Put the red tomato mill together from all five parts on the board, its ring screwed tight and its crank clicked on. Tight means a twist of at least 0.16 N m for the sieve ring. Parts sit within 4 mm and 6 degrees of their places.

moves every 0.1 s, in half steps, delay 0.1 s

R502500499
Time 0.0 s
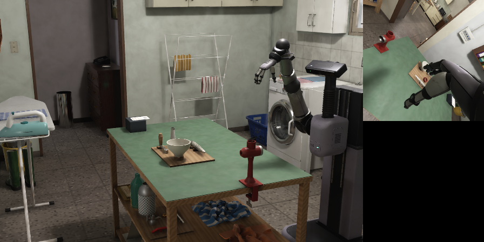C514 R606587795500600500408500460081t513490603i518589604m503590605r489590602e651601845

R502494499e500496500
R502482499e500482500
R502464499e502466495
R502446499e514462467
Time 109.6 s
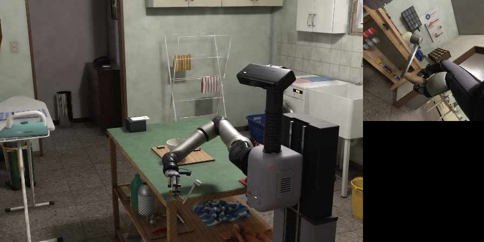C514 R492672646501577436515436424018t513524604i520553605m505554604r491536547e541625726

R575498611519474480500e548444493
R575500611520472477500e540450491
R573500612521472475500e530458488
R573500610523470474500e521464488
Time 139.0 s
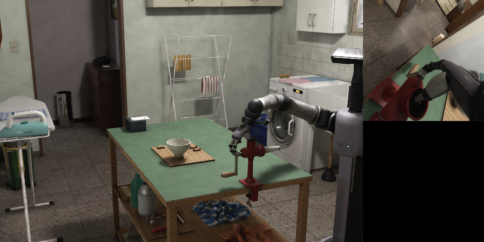C514 R565649709515599504408515464074t511495604i520581606m505582606r492534553e622611778

Rt503526501i500487501m500491500r500500498
Rt503524501i500488501r500500498
Rt503522501i500490501m500493500r500500498
Rt503520502i499491501m500494500r500501498
Rt503519502i499492501m499495500r500501498
Rt503501500i500502499m500502499r500499505
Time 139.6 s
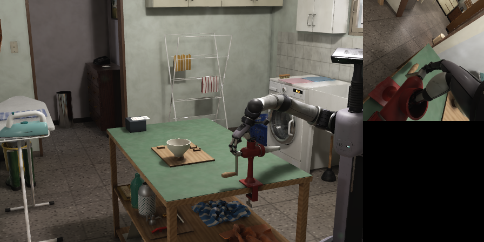C514 R565649709515599505408516464072t510496604i520580606m506581606r492535549e622611777

Ri500503499r500499505
Rt504501500
Rr500500503
R501506497t505504501i501500500
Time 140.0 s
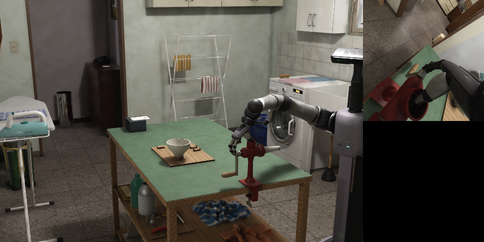C514 R565649709515599505408516464077t510493603i520583605m505583605r492534553e622611777

R501496497t505505501i500499500
R501482497500500504500
R504470498t504505502
R507466501501500502500t500506501i500498500m500498500
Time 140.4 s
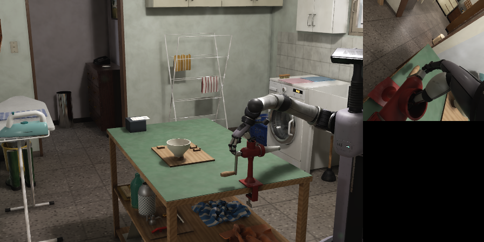C514 R564648709514599505408515464073t514497604i520582605m506583605r492533555e622611777

R513472505501500497500t498509501i500495501m500495500r500500499
R516482506502500495500t498501499i500497500m500497500r500501500
R515492504t499508500i500494500m500495500
R510502502t500523498i499487500m500487499r500500498
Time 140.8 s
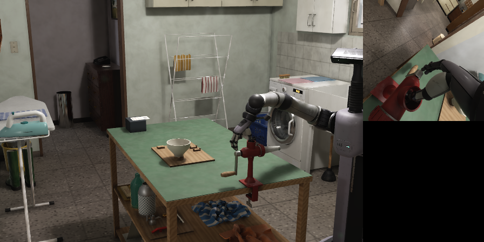C514 R566644710516599506408517464064t513503605i520578606m505579605r492534555e623609777

R507508501t500505500i500498500m500496500r500499500
R503512501t499492499i500504499m500502500r500500501
R503514501t499484500i501507500
R500512500t500490500r500500501
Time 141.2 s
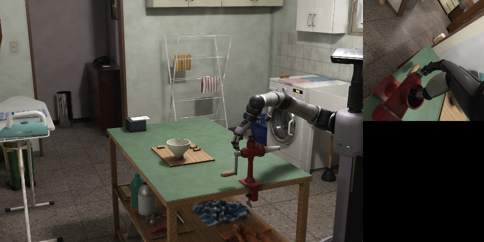C514 R567645710516598506408517464055t513508605i520575605m506575605r492534555e623609778

R499506498t500494500i500503500m500504500
Rt500496500i500506500m500506501
R497504497i500507499m500507500
R494504496t500496500i500509499m500509500
